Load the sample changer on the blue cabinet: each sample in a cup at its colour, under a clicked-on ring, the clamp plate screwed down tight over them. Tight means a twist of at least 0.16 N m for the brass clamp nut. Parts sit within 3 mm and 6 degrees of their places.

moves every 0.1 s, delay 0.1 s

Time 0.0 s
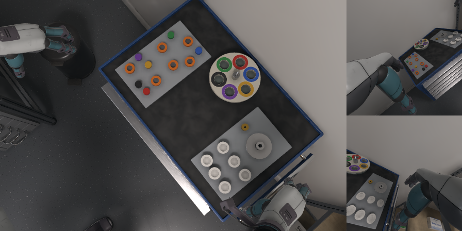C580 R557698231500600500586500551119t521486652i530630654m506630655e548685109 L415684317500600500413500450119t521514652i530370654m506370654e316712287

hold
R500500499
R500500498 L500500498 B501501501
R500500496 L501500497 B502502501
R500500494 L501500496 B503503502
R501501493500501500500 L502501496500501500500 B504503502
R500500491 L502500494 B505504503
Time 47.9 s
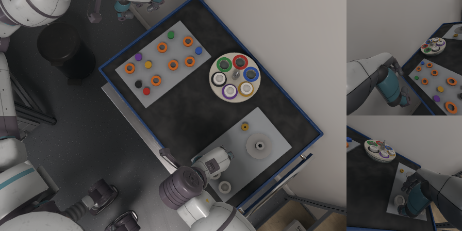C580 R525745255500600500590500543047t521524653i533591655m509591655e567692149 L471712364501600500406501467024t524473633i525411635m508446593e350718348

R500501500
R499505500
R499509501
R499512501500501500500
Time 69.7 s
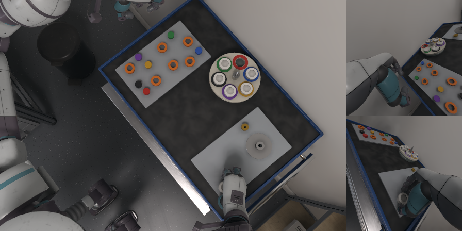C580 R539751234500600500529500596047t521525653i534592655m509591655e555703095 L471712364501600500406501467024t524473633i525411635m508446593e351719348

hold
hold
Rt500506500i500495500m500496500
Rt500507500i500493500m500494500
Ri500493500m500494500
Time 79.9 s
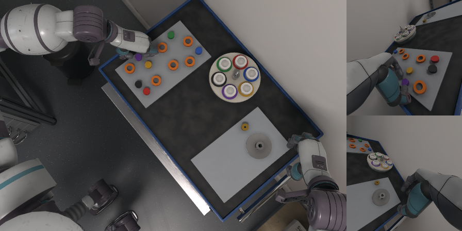C580 R583721257500600501526499596046t521525653i534592655m509591655e563691121 L465756346500600500400500490019t524470633i526415635m508446593e329724340

L500507500
L500505500
L500503500
hold
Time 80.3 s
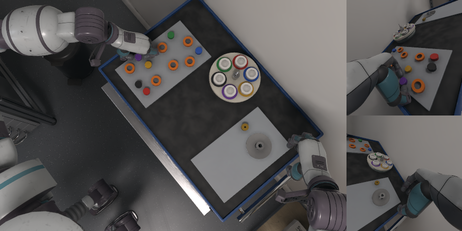C580 R583721257500600501526499596046t521525653i534592655m509591655e563691121 L465758346500600499400500490019t524470633i526415635m508446593e328725339

hold
L500502500i499499500
L500503500
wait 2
L500500500i499499502
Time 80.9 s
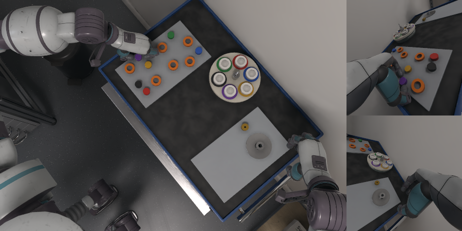C580 R583721257500600501526499596046t521525653i534592655m509591655e563691121 L465759346500600499400500490019t524470633i525415634m508446593e328725339

L500498500
Li499498502
hold
Li500499500
hold
Lt500498500i500502500
Lt500495500i501506500
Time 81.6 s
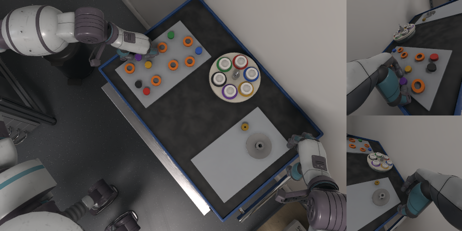C580 R583721257500600501526499596046t521525653i534592655m509591655e563691121 L465758346500600499400500490019t524470633i525414636m508446593e328725339

Lt500491500i501510500
L500500500t500490500i502511499
Lt500492500i501506499
Lt500503499i500503498
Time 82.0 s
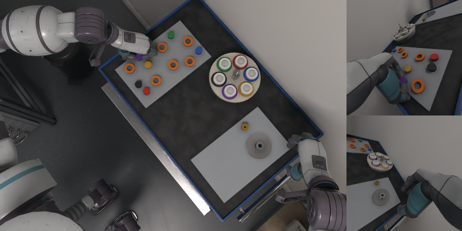C580 R583721257500600501526499596046t521525653i534592655m509591655e563691121 L465758346500600499400500490009t524463634i526421636m508446593e328725339

Lt501498496i501508495m500500497
Lt502492494i503513493m500501496
Lt502488494i502512494
L500499500t501486495i502514494m500500496
